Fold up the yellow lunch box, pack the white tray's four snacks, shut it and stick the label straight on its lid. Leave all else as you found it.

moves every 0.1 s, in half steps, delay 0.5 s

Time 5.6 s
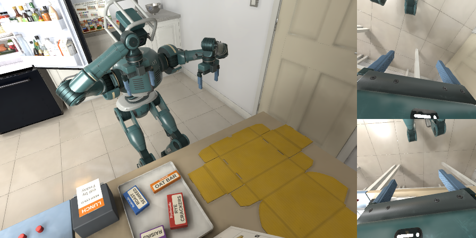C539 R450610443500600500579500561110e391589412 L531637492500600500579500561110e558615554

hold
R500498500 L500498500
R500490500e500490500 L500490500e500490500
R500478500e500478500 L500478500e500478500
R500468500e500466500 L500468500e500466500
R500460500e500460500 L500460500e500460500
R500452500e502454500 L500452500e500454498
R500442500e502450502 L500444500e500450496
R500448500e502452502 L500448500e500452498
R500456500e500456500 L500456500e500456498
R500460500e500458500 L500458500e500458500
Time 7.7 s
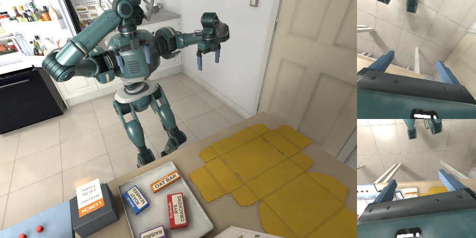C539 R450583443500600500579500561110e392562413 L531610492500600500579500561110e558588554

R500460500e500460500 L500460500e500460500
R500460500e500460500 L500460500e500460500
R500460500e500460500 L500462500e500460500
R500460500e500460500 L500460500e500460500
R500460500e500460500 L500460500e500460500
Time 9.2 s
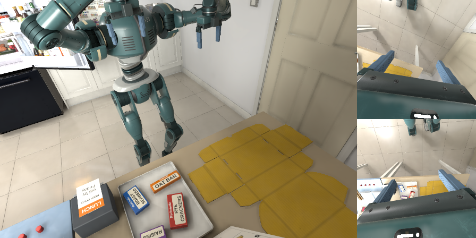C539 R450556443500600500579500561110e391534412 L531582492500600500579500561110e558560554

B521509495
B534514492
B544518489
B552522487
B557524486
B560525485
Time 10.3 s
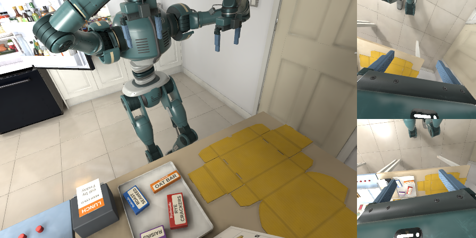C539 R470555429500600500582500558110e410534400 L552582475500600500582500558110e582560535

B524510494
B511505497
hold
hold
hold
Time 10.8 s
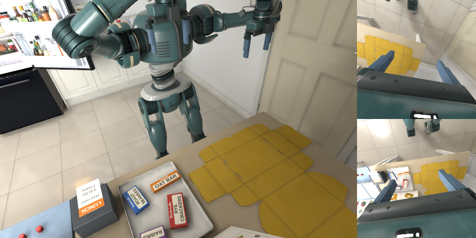C539 R492555410500600500584500554110e430534385 L577582452500600500584500554110e609560511

hold
hold
hold
hold
R513504513516512495460e490494503 L518530473498500498460e500496504
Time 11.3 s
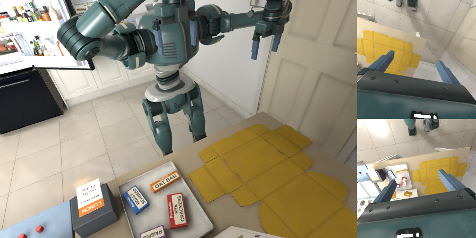C539 R496555407500600500585500553110e435534382 L581582448500600500585500553110e615560506

R526506524533524490460e479488507 L536560446494502496460e498492502
R534504526541530489460e477492506 L545572435492502495460e500504494
R536500527543534489460e486506499 L545572433492502495460e499518484
R540494527547538489460e492520493 L543574435492504495460
R545486523551540491460 L543574433492504495460
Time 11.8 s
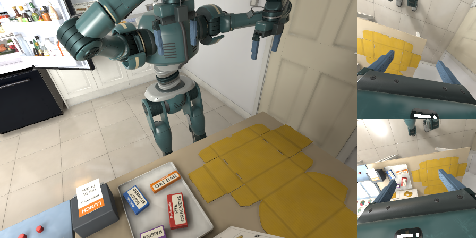C539 R496555407500600500585500553110e435534382 L581582447500600500585500553110e615560506

R549478519553542492460 L543572433492502495460
R551472514557546494460 L545572435492502493460
R554464504561548494460 L545572435490502493460
R557456492562550496460 L543572433490502495460
R560450480566552499465 L543572433492502495465
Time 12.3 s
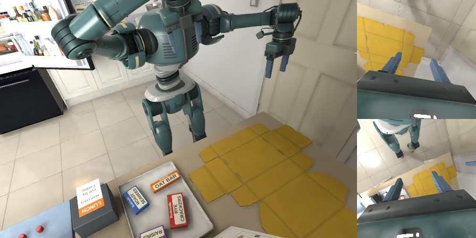C539 R504556413511595529594480528075e431534382 L590597433502600496586500552075e614562503

R560446468570552499500 L543572435492504495500
R560444450572554501500 L543572435492504493500
R561442434576554501500 L543572435492502493500
R558446418580552504500 L543572433492502495500
R555450404584552504500 L543572433490502495500
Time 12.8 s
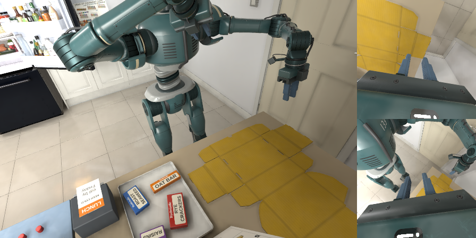C539 R519548416539566564592475470025e429542380 L603618414506599488587500550026e613570495

R550458387586552504500 L543572433490502495500
R545468373588550504500e494520498 L540566439492504493500
R538484362590548504500 L525542462
R532498354592546504500
R526518351594546505500
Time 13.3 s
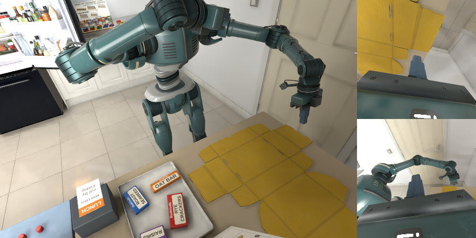C539 R533535404568525568569509428000e428550378 L612635399509598483588500548000e607578482

R520534353594544505500 L500500500
R514556355594542503500
R510574358594542501500
R505594370592542500500
R500606386590540502500
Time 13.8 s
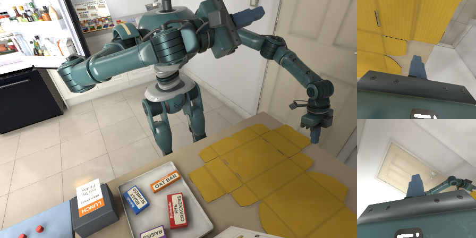C539 R546527367594484529530576442000e427556377 L621650385512597478589500546000e599584470

R497622402590540502500
R494632417588542502500e528506496
R492644437584542504500e532512496
R491650455580540504500e534506498
R486648473576540505500e534508498
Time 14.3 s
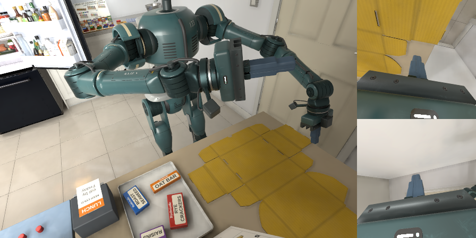C539 R549543330596485475519597512000e430561376 L621650385512597477589500546000e599584470

R483644491574540507500e534518498
R481646509572540509500e536522499
R480644523567540511500e538522501
R480634535561540512500
R477624545557540514500
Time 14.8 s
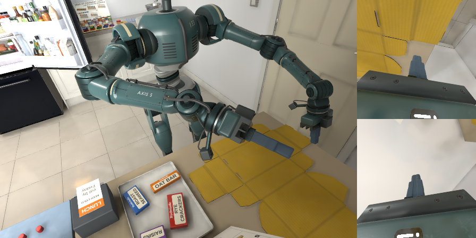C539 R547578310579521442534564569000e437562376 L621650385512597477589500546000e599585470

R474612554553538516500
R472604560551536518500
R471594564547534519500e532518506
R471584566543532521500
R471570566537530521500
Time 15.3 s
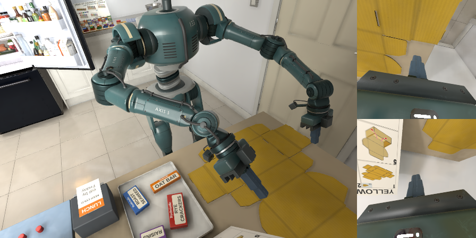C539 R542615313553563444559519578000e446568376 L621650385512597477589500546000e599584470

R471560564533528520500
R481536541519518513500
R495512516508506505500
hold
hold
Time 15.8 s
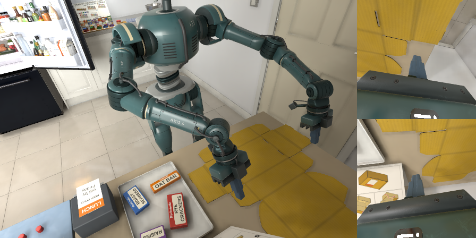C539 R534642328525590465581500558000e454574377 L621650385512597477589500546000e599584470

R496524498 L496528498
R492544497 L492554497
R492552497 L490560497
R494544498 L494546498
R496536502 L496526500
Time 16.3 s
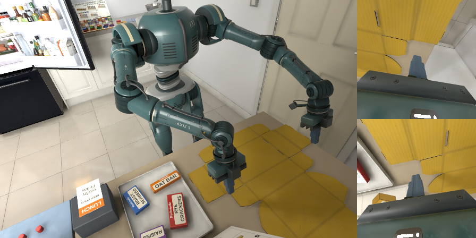C539 R530650337512597477588500547000e457577378 L621650385512597477589500546000e599584470

R498528502
R498516500
L502500500
hold
hold
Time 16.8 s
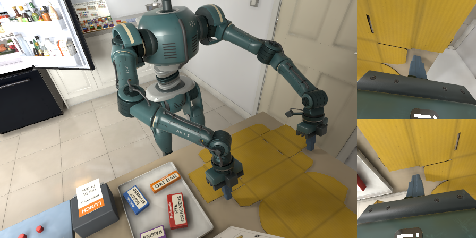C539 R529658337512597477588500547000e458582379 L620659385512597477589500546000e596589468

hold
R498504504 L498502502
R495504508 L495504508
R493504516 L493506516
R490504525 L492504522
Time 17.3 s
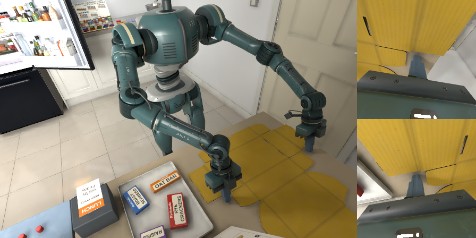C539 R528663337512597477588500547000e458584380 L620662385512597477589500546000e595590468

R485504539 L488506535
R482504551 L485508549
R482504563 L482510563
R481504571 L479508573
R479506577 L476508579
R476504579504500502500 L476510583
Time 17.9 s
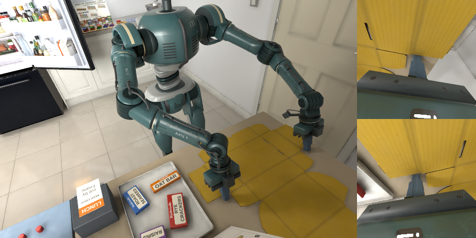C539 R527663339513596476588500547000e455584379 L618662387512597477589500546000e598590471

R476504583 L478510585502500502500
R478506581 L478510583
R479504573 L478510579
R479504569 L479510573
R484506557 L484510563
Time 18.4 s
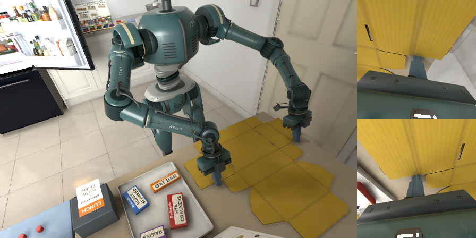C539 R523663354513596475588500547000e446583378 L614662402513596476589500547000e606591488

R489502543 L487510549
R492502528 L492510532
R497502510
hold
hold
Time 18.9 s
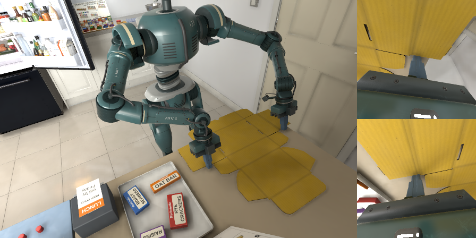C539 R517662373513596476588500547000e440585378 L608662421513596476589500547000e611589506

R504478494 L502486498504498502540
R507458488504502500500 L499464492502500500540
R509462485518512495500 L465462484492512499540
R505486490535524492500 L424484491484524497540
R503500492543530491500 L402496493480528497540
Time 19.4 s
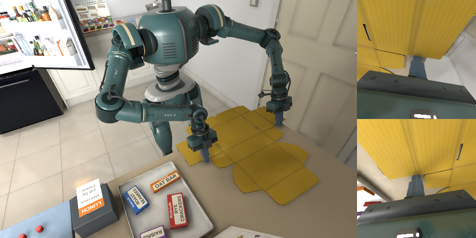C539 R515662379512596477588500547000e439585378 L607662427513596475588500547000e612588512

R504500494545532489500e484506503 L400498495478528496540
R504500494545532489500 L400498493478528498540
R504498494545532489500 L398496495478530498540e496512500
R504500494545532491500 L396496495478530498540
R507498492545532491500 L398496495478530496540
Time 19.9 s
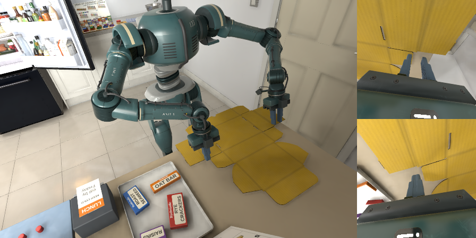C539 R517657378513598485591495541000e437583378 L602656425511596473591501542026e612588513

R507496492545530489500 L398498497478528496535
R507496492545530489500 L398496497478528498500
R505496492543532491500 L406500497480528499500
R507494492543532491500 L416506498482524497500
R507494490545532489500 L432514499486518497500
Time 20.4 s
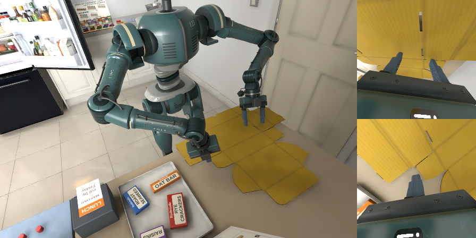C539 R518657376523594523597475503000e434587379 L573655424503587450599504514075e611592514

R507494488545532489500 L452520499490514499500
R507494488545532491500 L474526500
R509494489545530491500 L490526501498504500500
R509494487545530489500 L498524502e496504498
R507492484543532489500 L502520500
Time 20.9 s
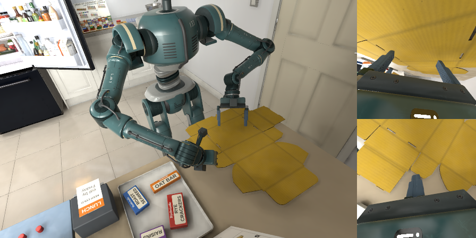C539 R519656374539579547591473469000e433594381 L550654423492577437600502491110e606601511

R507494484545532491500
R505496482543530491500
R505498488526518494500
hold
hold
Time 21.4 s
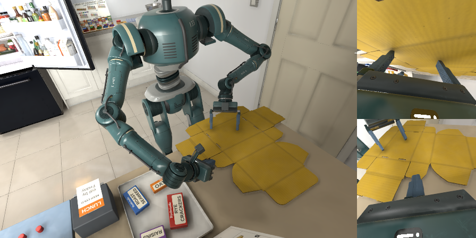C539 R521654371561552560575486436000e434602385 L541659423487572432598501482110e603606510

R500502498500500500500 L502520500
hold
hold
L502518502493500491500
L500516502481500485500
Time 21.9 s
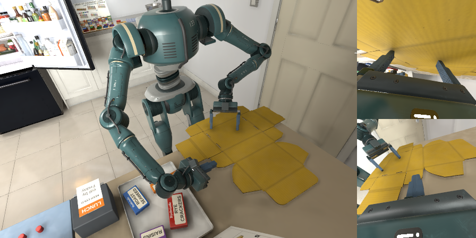C539 R523652368577529557558505419000e434607388 L541659423487571431598501482110e603606510

L500514502477500482500
L500512502477500482500
R500500498 L500512502475500484500
L500512502475500484500
L500512502477500482500
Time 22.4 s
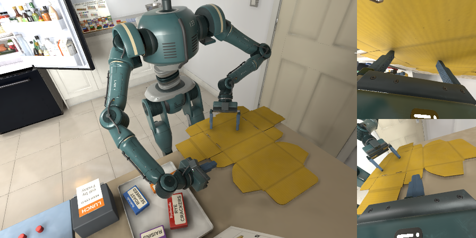C539 R523652368577529557558505419000e434607388 L541659423488570429598499482110e603607511

R504502500 L498512502479500485500
R527504514502500496500 L500514500487500489500
R554508528505500492500
R568508535505500490500e543530519 L500514498
R570504535505500492500
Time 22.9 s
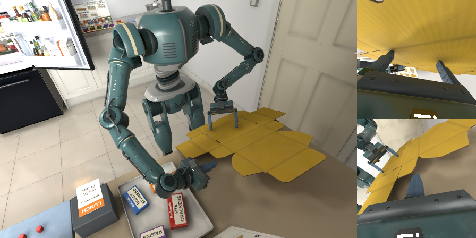C539 R523652368577529557558505419000e434607388 L541658424497550413597481485110e598614520

R572500537504500494500
R568498535 L500516498506500500500
R543500521 L502516496520500507500e513488479
R516500505 L504518494533500514500e522478465
L504520494539500517500e525474462
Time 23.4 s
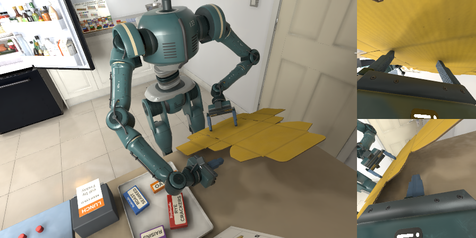C539 R532653373578524557558504419000e440611390 L541658424500539408596473489110e595617523

L504520496537498517500e521474459
L504520496537498517500e519476459
L504522496535498516500e519476463
L504522498531500518500
L504526498527500518500
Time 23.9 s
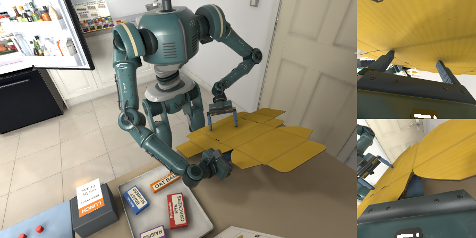C539 R545653380579521558558504419000e448613393 L541658424498545411597478487110e597614520

L504528500523500516500
L504530500521500513500
L502530502519500513500
R502496502 L502530502517500513500
R499486514502496500500 L502530504517498513500
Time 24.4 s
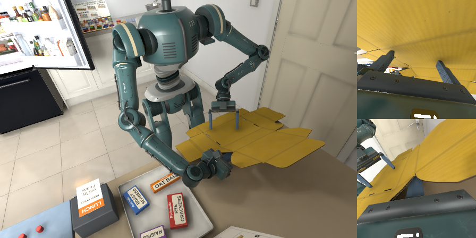C539 R544653380579521558558504419000e448613393 L541658423491569428598495483110e602608511

R494474528502490502500 L502532504517498513500
R494466536502488504500 L502534504
R494468536502488502500 L502534504511500511500
R496480522
hold
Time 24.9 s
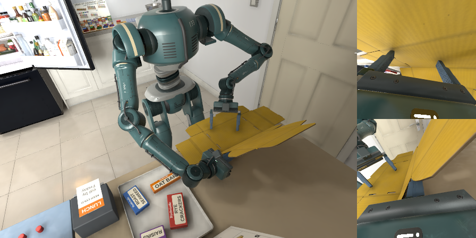C539 R544653380579521557558503419000e448613393 L541659423486577437598503482110e604605507

hold
hold
R495498514504482504500
R488502529505466508500
R486508535505464516500
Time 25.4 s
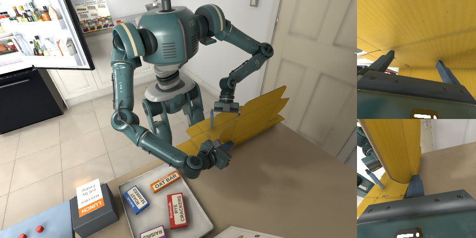C539 R542647387574523564564505424000e442612391 L541659422486579440598505483110e604604505

R483518537500468524500
R488522535494476532500e521474485
R492520530487482537500
R500520528485488541500
R506518526483492543500
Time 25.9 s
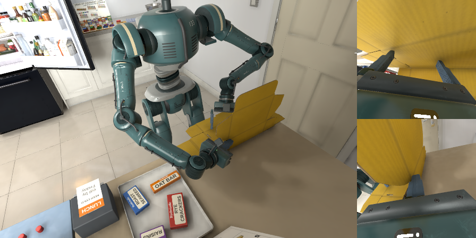C539 R541645390566523572572507432000e446611391 L541659422486579440598504483110e604604505

R508516525481496543500
R511514521479498543500
R511514519479500541500
R511514517477500541500
R511514517475502538500
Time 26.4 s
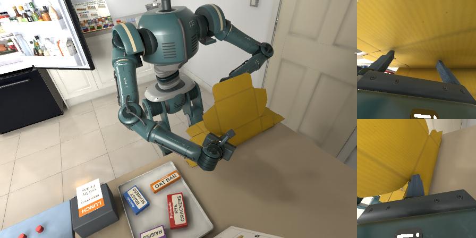C539 R539647397542542580580525445000e453603387 L541659422486579440598504483110e604604505

R511514517473502538500
R511514517474504534500e546462501
R511516519474504530500
R507520521478504525500
R504526522485502519500
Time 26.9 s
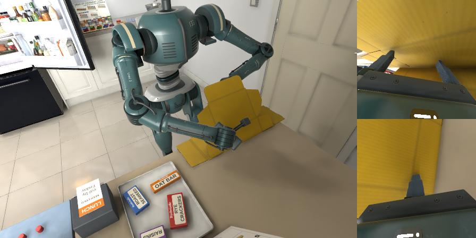C539 R541649403520568571569541441000e461595384 L541659422486579440598504483110e604604505

R500530526491502513500
R498536528
R496542532
R496546534
R496544532504500502500
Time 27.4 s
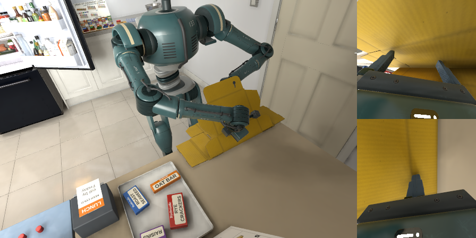C539 R543651406500586552555543429000e471586385 L541659422486578440598504483110e604604505

R498540528
R500538526504500500500
R500536526
hold
hold
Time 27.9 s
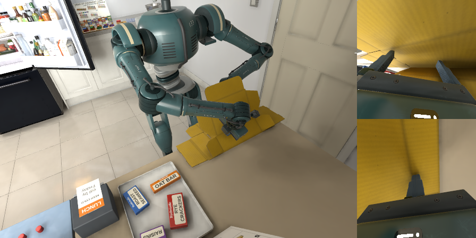C539 R542653408495588546552542425000e473585386 L541659422487578439599504483110e604604506

hold
L497534508e491516511
Le480536527
Le472546534
Le468546534
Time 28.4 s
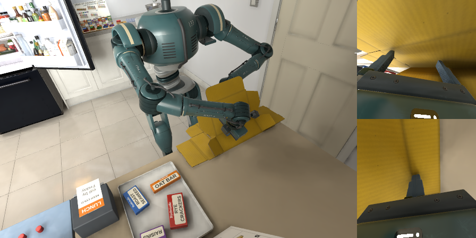C539 R542654409494589546552542425000e473586386 L541659422487578439599504483110e604604506

L495534508e464546532
Le460546529
Le454546529
Le450548527
L493534508e444548524
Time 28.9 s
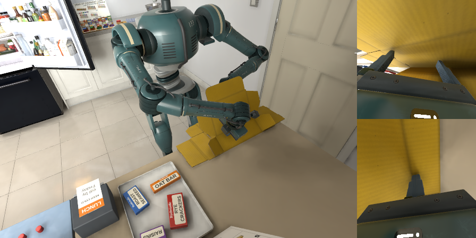C539 R542654409494589546552542425000e473586386 L541659422487578438599504484110e600611511

Le438546522
Le432544519
L491534507515504513500e427544515
Le443532508
L491536507
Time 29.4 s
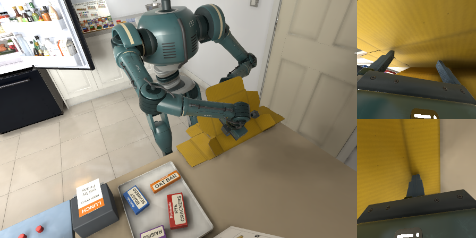C539 R542654409494589546551542425000e473586386 L542659422487577438599504484110e589623520

hold
hold
R507514511511500493500
R514494495517498485500
R513484483524498476500
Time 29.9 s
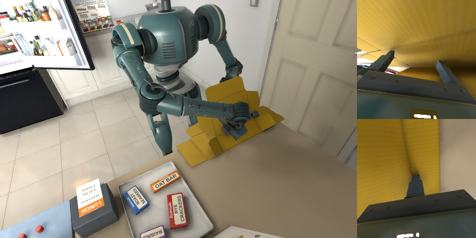C539 R542654409494589546551542425000e473586386 L542659422487577438599504484110e573633526

R506484474528498468500
R494492472533498460500 L491536507515502513500
R488496469533498456500
R486500471531500452500
R486500471530502450500e450544505
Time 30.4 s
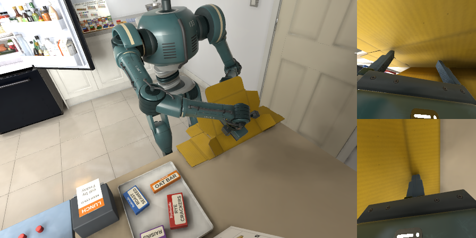C539 R543653408497586551554544428000e473587386 L542659422487577438599503484110e572634526

R486502471528504450500e457542509
R488500467526506450500
R489500461521510453500
R485500451515516459500
R480500438506522468500
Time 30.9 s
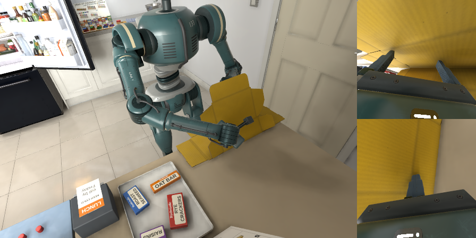C539 R542649402523565572571540442000e460596385 L542659422487578439599504483110e572634525

R471500430497526480500
R453500429490528495500 L491534507
R438500436486524505540 L491532507509500513460
R431498451479514511540 L494518506503500510460
R432500471475502514540e429462487 L490498505497500508460
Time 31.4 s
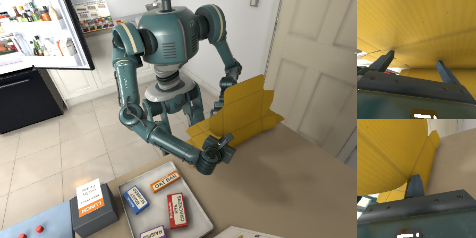C539 R539647393551534580579518442000e451606388 L542659422487578439599503483110e572634525

R440500494469488512540 L490480501490498503460
R451500513465478510540 L498466502486496499460
R464504530461468507540 L512476527491492509460
R471506538459462507540 L524492556496486522460
R481508543459460507540 L527502572500482530460
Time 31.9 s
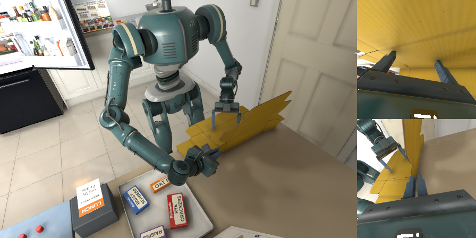C539 R526647377567538564567507426012e433605387 L543659422488578439599503484096e572634525

R489506541457460507540 L527504574500482530460
R497508540457460507538 L521506574500482530460
R503510538459460507500 L513506573500482530467
R509510537459460507500 L503506574500482528500
R514510535459460507500 L495510576500482528500
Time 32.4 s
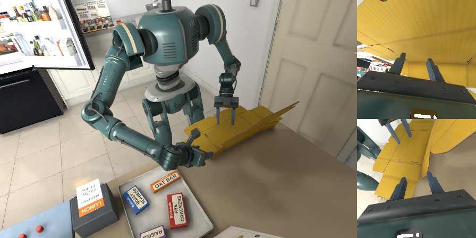C539 R514647381550563560581491442057e423596384 L544654428487572432599508490051e573631536

R518512531459460507500 L489514573500484526500
R524512528460460505500 L485520569500486524500
R529514522460460505500e561486490 L484530557501488520500
R533518518460462505500 L483540543501490516500
R535524514459462507500 L482554523501494510500
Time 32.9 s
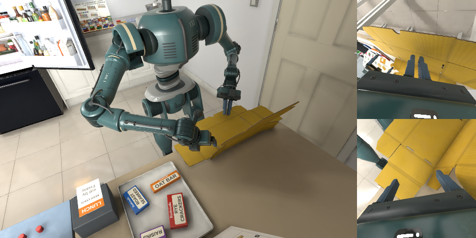C539 R513649390528584547595481476097e426592382 L548655446480568430595532504010e576614560

R535530512462464505500 L483562509
R532534508468470504500 L490542501500498502500
R522534506476478502500 L496516502
R514530505486486503500
R506526504494494502500
